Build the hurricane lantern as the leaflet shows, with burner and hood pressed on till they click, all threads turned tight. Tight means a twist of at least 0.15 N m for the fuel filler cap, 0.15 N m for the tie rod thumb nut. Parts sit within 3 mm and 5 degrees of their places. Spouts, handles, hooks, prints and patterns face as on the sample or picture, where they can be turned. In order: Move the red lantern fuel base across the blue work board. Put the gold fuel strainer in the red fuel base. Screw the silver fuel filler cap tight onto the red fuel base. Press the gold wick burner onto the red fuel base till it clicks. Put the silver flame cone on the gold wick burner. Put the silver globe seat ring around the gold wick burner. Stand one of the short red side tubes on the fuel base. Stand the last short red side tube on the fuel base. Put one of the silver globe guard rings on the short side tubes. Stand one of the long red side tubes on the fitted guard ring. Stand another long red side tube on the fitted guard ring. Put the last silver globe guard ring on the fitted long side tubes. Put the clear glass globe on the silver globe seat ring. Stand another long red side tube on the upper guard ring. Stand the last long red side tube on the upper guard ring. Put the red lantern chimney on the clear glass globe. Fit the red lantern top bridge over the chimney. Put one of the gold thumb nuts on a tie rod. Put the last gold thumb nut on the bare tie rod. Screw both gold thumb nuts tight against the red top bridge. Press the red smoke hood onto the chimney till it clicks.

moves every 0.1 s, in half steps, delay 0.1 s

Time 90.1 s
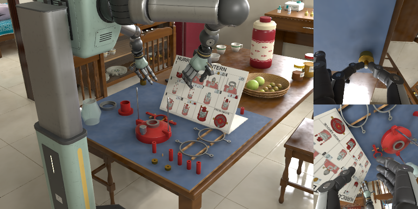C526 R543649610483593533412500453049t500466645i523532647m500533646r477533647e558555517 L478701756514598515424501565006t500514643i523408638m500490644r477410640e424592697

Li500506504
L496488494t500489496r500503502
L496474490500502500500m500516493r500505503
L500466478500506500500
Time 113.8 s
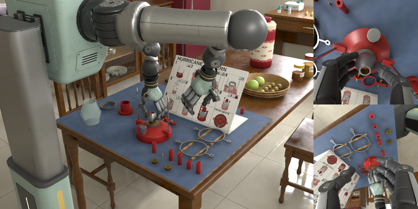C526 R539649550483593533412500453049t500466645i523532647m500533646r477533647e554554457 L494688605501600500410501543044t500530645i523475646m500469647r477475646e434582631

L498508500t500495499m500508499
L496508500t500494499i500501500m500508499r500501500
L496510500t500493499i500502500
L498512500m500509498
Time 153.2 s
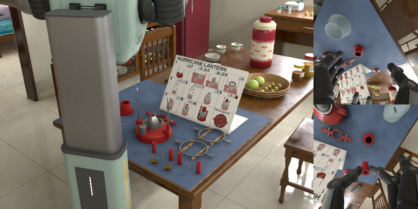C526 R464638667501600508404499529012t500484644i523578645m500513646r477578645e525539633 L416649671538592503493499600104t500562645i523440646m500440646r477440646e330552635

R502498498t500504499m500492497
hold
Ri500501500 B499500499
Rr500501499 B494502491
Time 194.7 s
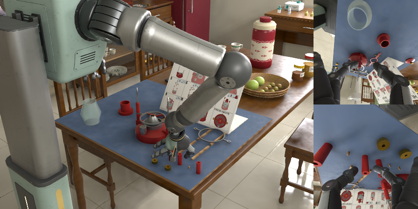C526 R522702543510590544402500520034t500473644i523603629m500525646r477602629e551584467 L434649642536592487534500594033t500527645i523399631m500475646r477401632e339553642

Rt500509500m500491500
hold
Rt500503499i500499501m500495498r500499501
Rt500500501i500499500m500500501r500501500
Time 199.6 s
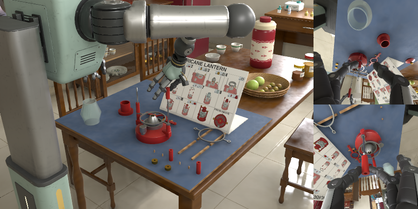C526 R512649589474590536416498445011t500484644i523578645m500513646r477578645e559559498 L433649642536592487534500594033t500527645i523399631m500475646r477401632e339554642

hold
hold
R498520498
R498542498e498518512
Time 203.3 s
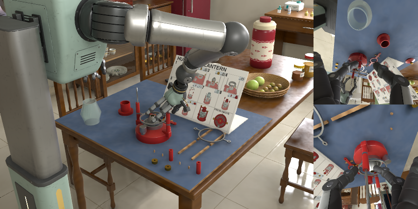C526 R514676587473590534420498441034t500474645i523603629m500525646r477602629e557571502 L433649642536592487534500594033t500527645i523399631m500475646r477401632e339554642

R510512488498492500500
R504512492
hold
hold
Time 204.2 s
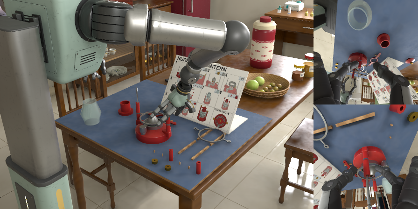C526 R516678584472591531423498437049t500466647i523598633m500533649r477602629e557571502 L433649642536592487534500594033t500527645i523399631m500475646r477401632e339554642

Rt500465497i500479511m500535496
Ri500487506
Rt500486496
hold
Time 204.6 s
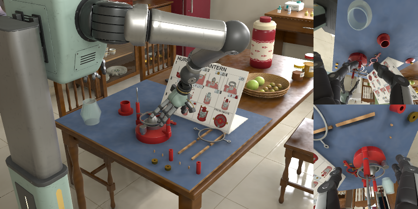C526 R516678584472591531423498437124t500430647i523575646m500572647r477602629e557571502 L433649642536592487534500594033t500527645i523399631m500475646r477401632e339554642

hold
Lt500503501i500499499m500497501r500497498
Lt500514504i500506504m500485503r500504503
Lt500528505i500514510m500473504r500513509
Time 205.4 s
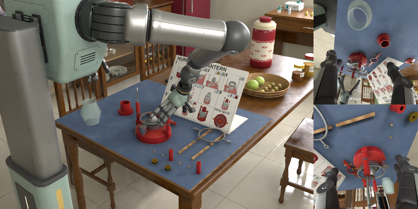C526 R516678584472591531423498437126t500425645i523574646m500574647r477602629e557571502 L433649642536592487534500594121t500568647i523426648m500429648r477424646e339554642

Lt500508498i500497497
Li500495497
hold
R508502500498494498500 L492508496502500504500t500497499i500502497m500503499r500504500
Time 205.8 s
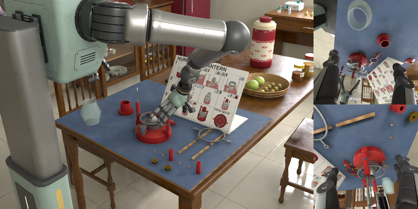C526 R516678584472591531423498437126t500425645i523574646m500574647r477602629e557571502 L433649642536592487534500594126t500575645i523428649m500426647r477426646e339554642

R524508504496480494500 L478526494506504514500t500493500i500505498m500507500r500508501
R542516511492466490500e491486560 L464546489510506524500t500490500i500509498m500509500r500510500
R560522515490452486500e484480584 L452564487513508532500t500490500i500507498m500510500r500510500
R572526519490444482500 L446570485515510534500t500491500i500508499m500510500r500510500e553516527
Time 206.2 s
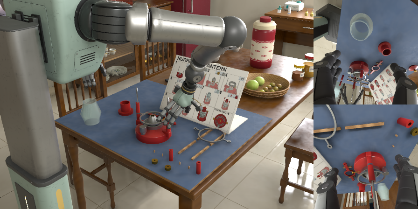C526 R523680586472594522436499423126t500425645i523574646m500574647r477602629e556570508 L427657641523597491537500593115t500567646i523436648m500435647r477435647e343554644

R576528518490440480500 L448564487513510530500t500493499i500508499m500510499r500510499
R576528518492438478500 L460552487512508522500t500494499i500509499m500504499r500504499
R578526518496436476500e462514577 L476540492508504514500t500494500i500504500m500504500r500504500e532526513
R574528515498438476500e463530557 L490526494t500499500i500501500m500501500e518526506
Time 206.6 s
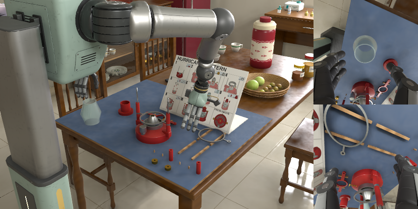C526 R540687590481598504477500403126t500425645i523574647m500574647r477602629e550567527 L417671639503600499543499590096t500559645i523446646m500445646r477445646e353558649

R572528513500440478500e467536543 L496510496502500502500t500500501i500502500m500505500r500505500e510512502
R562524511502448480500e473532531 Lt500502500i500501500m500501500r500501500e506504504
R550520507504458484500e484528518 L500498496t500497499i500502500m500501500r500501500
R536520505504470488500 Lt500497499m500501500r500501500
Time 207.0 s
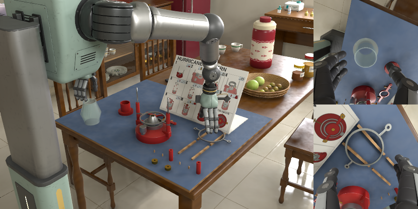C526 R557694593497600500523500403126t500425645i523574647m500574647r477602629e543574537 L416673639501600501543499590093t500558645i523447647m500447646r477448647e354561649

R520522502502484492500 Lt500491500i500505500m500505500r500504500
R508518500502492496500 Lt500497500i500501500m500501500r500499500
Lt500499500i500499500m500499500r500499500
Lr500498500
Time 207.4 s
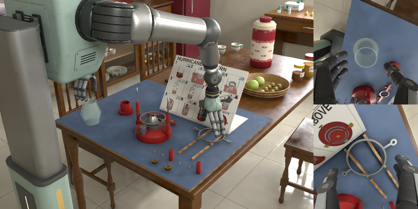C526 R559697594500600501531501405126t500425645i523574647m500574647r477602629e542577538 L416673639501600501543499590085t500553645i523450647m500450646r477449647e354561649

R500498496500500500500 L500498498
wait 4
L500498496
hold
hold
hold
R500514498
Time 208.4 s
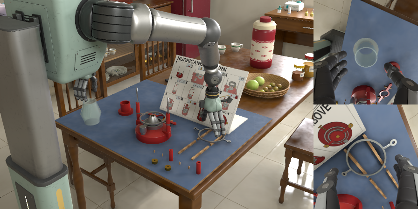C526 R559698594500600501531500405126t500425645i523574647m500574647r477602629e542577538 L417673639501600501543499590088t500554645i523448647m500448646r477448647e354561649

R500532498e478540508
R498540496e476548510
R498538496
R498530498
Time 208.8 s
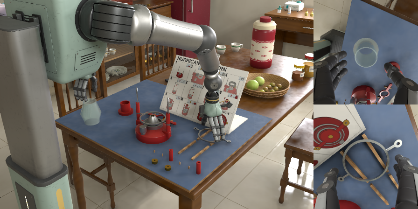C526 R560705594500600500531500405126t500425645i523574647m500574647r477602629e539583539 L417673639501600500543499590088t500554645i523448647m500448646r477448647e354561649

R498520496
R498510496 L500498498
hold
R500498498
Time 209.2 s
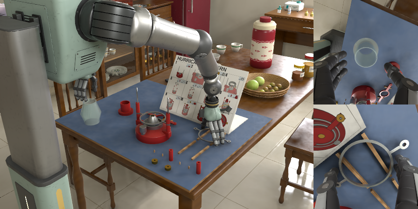C526 R559709594500600500531500405126t500425645i523574647m500574647r477602629e536587541 L417673639501600500543499590088t500554645i523448647m500448646r477448647e354561649

hold
Rt500502500i500498500m500498500
Rt500505500i500494500m500495500
Rt500508500i500492500m500492500
Rt500510500i500490500m500490500
Rt500504500i500499500m500499500
Rt500504502i500498501m500497502r500498502
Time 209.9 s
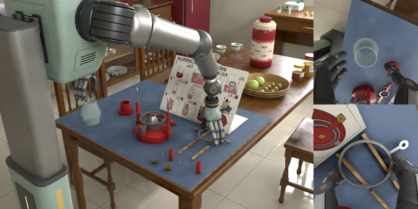C526 R559709594500600500531500405117t500432645i523565647m500566647r477602629e536587541 L417673639501600500543499590088t500554645i523448647m500448646r477448647e354561649

Rt500510503i500493502m500491503r500494505
Rt500513504i500489503m500487503r500494505
Rt500513503r500494505
Rt500515503i500490502m500487502r500494505
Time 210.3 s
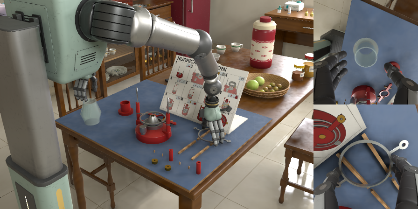C526 R560709594500600500531500405115t500433646i523564648m500566647r477598633e536587541 L417673639501600500543499590088t500554645i523448647m500448646r477448647e354561649

Rt500515502r500493505
Rr500493505
Rr500494504
Rr500494504
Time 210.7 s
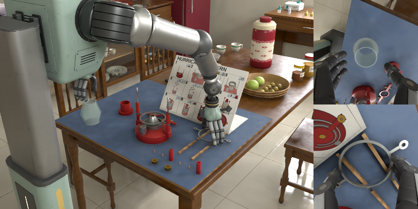C526 R560709594500600501531500405115t500433646i523564648m500566647r477591639e536587541 L417673639501600500543499590088t500554645i523448647m500448646r477448647e354561649

hold
hold
R498498494
hold
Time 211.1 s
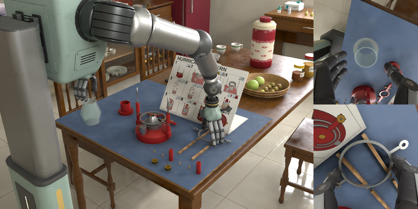C526 R560709594500600500531500405115t500433646i523564648m500566647r477585642e536587541 L417673639501600500543499590088t500554645i523448647m500448646r477448647e354561649

R500498496
hold
hold
R494476500 L500514498
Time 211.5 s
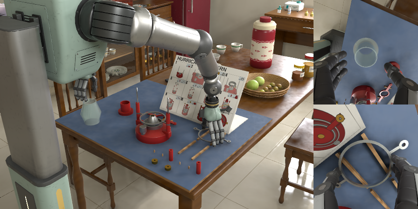C526 R559709594500600500531500405115t500434645i523564648m500566647r477585643e536587540 L417673639501600500543499590088t500554645i523448647m500448646r477448647e354561649

R488452504 L500530496
R474432513 L500538496
R458418521 L500538498
R447406529500498500500 L498532498500500500500
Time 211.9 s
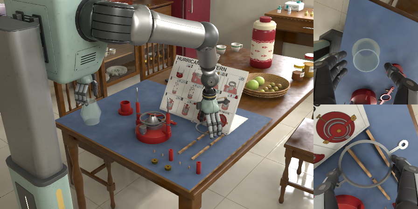C526 R555698596500600501531501405115t500434645i523564648m500566647r477585643e540580538 L417680639501600500543499590088t500554645i523448647m500448646r477448647e356564650

R441400531 L498522498
R441398531 L498510498
R441398533
R441400533
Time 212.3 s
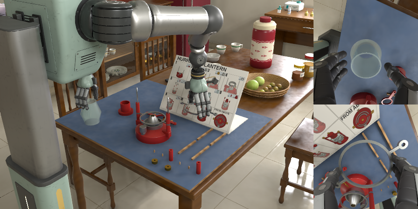C526 R543676604501600501532501405115t500434645i523564648m500566647r477585643e543567539 L417684639501600500543499590088t500554645i523448647m500448646r477448647e358567650

R439400531
R432412521
R416422512498498500500
R400444496e475454528
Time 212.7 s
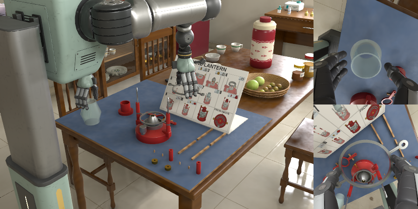C526 R528655610500600501532501405115t500434645i523564648m500566647r477585643e542556542 L417684639501600500543499590088t500554645i523448647m500448646r477448647e358567650

R392468480e482462520
R393484470e482484520
R401492468e480482522
R421498472500498502500e478482522
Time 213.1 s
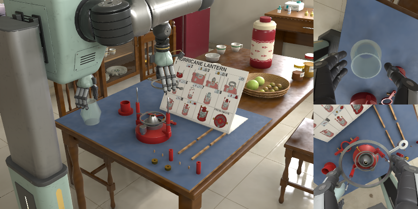C526 R502649606501600500533500406115t500434645i523564648m500566647r477585643e536547548 L417684639501600500543499590088t500554645i523448647m500448646r477448647e358567650

R438502477e484500518
R460514485e486514516
R480524492
R494516494
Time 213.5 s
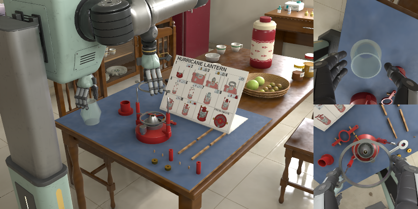C526 R493651603500600500534500406115t500434645i523564648m500566647r477585643e534547551 L417685639501600500543499590088t500554645i523448647m500448646r477448647e358567650

hold
hold
hold
hold
R500504498502500498500 Lt500495500i500504500m500504500r500504500
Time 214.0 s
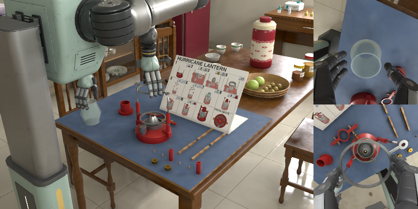C526 R492652603500600500534500406115t500434645i523564648m500566647r477585643e534548551 L417684639501600500543499590088t500554645i523448647m500448646r477448647e358567650

R500510498502500496500 Lt500492500i500507500m500507500r500507500
R498512498 Lt500489500i500510500m500510500r500510500
R500510498i500491501m500486502r500501499 Lt500491500i500511500m500511500r500511500
R500508496 Lt500493500i500510500m500505500r500505500
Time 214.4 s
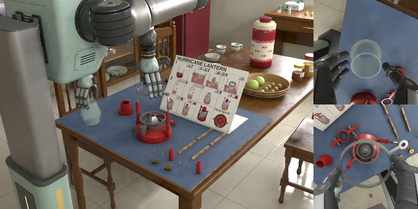C526 R492655603502600501534500406115t500434645i523564648m500566647r477585643e533550552 L417684639501600500543499590072t500546645i523456647m500456646r477456647e358567650

R500508496 Lt500495500i500505500m500505500r500505500
R500508496r500498501 Lt500494500i500504500m500505500r500505500
R500508496 Lt500498500i500501500m500502500r500502500
R500508496 Lt500493499i500503500m500504500r500503500
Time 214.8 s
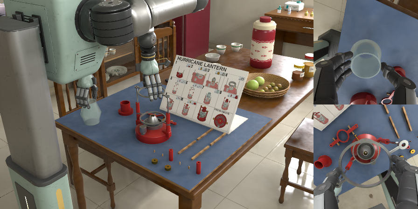C526 R492657603502600501534500406115t500433645i523564647m500566647r477584642e533551552 L417684639501600500543499590063t500541645i523463647m500461647r477463647e358567650

R500506498r500497501 Lt500488498i500505499m500507499r500505499
Lt500488498i500505499m500508499
Lt500486498i500508499m500513499r500507499
Rr500497501 Lm500514499
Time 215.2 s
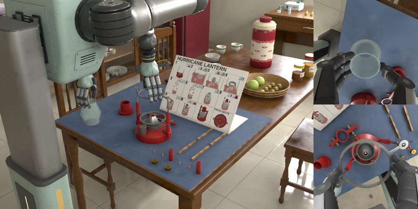C526 R492658603502600501534500406115t500433645i523564647m500566647r477580644e533552553 L417684639501600500543499590061t500539645i523467646m500461647r477467646e358567650

R500498496
R500502496 Lt500489499i500505500m500511499r500503500
R500526496 Lt500490499i500504500m500509499r500502500
R500550498500500502500 Lt500491499i500503500m500510499
R500562498 Lr500501500
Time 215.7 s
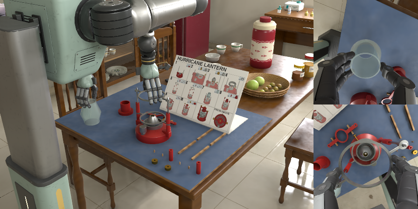C526 R492664603501600501534500406115t500434645i523564647m500566647r477578645e532555553 L417684639501600500543499590061t500539645i523467647m500461647r477467646e358567650

R500566496 Lt500491499
R500550496
R500532496
R500516496
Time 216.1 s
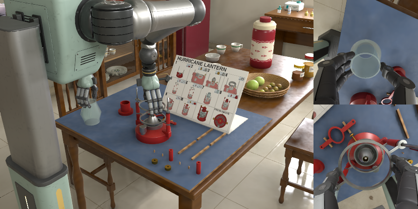C526 R492675603501600501534500406114t500434645i523564647m500566647r477578645e531562554 L417684639501600500543499590061t500539645i523467647m500461647r477467646e358567650

hold
hold
hold
Rt500507502i500496501m500493502 L504478496500498500500e508486502
Rt500501500i500500501m500500501 L510454492500496500500
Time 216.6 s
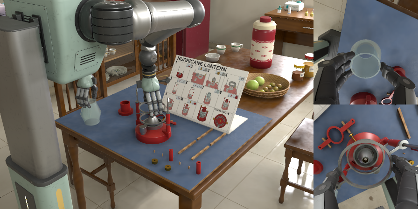C526 R492676603501600501534500406115t500433645i523564647m500566647r477578645e530564554 L417684639501600500543499590061t500539645i523467647m500461647r477467646e358567650

Rt500499500i500501500m500501500 L524432488500490500500
L536418483500482500500
Rt500499500i500501500m500501500 L546406477500478500500
R500496496t500499500 L551402475500476502500
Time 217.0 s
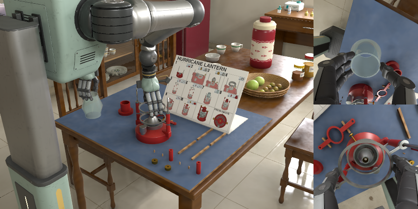C526 R492676603501600501534500406118t500432645i523566647m500568647r477578645e530563554 L421671637501600500536500593061t500539645i523467647m500461647r477467646e359561651

R500484492500502502500t500495501i500505500m500505500r500502499e502500500 L553398475500476502500t500492499e548452511
R498470482500508504500t500494500i500507500m500505500r500512494e514484488 L553396475500476500500i500502499e550442507
R497464458498520508500m500504500r500514492 L553396473500474500500e554426503
R495462432496532514500r500514492 L551398473500474500500e558412495
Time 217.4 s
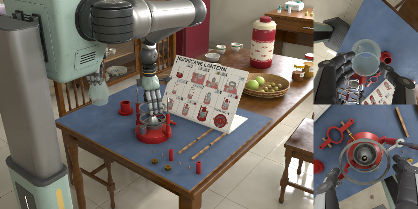C526 R492673602499600501531501405126t500427645i523571647m500572646r477582643e532561553 L433649631501600500518500598061t500539645i523467647m500461647r477467646e368551653

R494456408498542518500t500499500r500513491 L555400471500474502500e558400489
R494456394500548522500r500510492 L559406469500472502500e560410483
R506472388499556526500 L573420465500466500500t500491499i500503500r500503500e570428479
R524498388501560526500r500503497 L587438460498458500500e589436474
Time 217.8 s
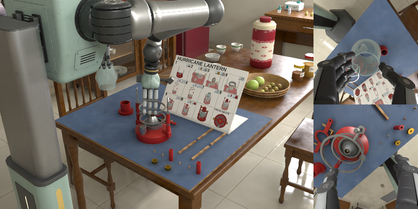C526 R490664584487599501501501400126t500424645i523574647m500574647r477599632e546560536 L444628626500600500498500600061t500539645i523467646m500461647r477467646e380530650

R544536405504554524500r500503498 L597466454498454500500e603460474
R559564425506548522500 L603486452500450500500e610488476
R565578437508544518500r500504497 L605498454500448500500e613506474
R565578443510540516500 L603500454500450498500e607510468
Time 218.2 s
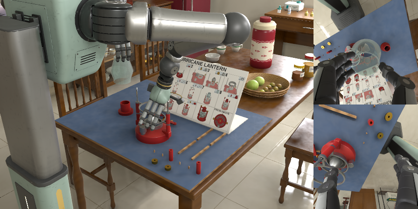C526 R499670563472595513460500408126t500424645i523574647m500574647r477600631e558567501 L465619616500600500464500593061t500539645i523467646m500461647r477467647e402521644

R555570449508534514500 L599506454500450498500t500492499i500502500r500502500e603516462
R543558459508528510500 L593516456500452498500e595526462
R527546473506520504500 L571548467500464498500m500509499e581542470
R512534486502510502500 L544582481500476498500e560558483
